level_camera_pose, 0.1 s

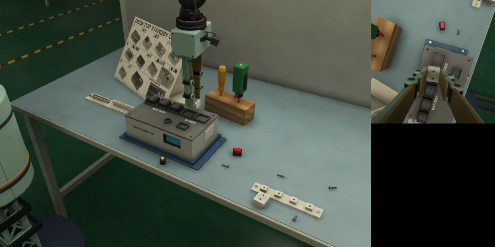R 11 580 1011, 1 100 0, -45 0 -89, 32. Base. Camera 759, -1 56 83, 100 2 0
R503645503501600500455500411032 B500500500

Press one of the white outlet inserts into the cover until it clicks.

R499649503500600500446500416000
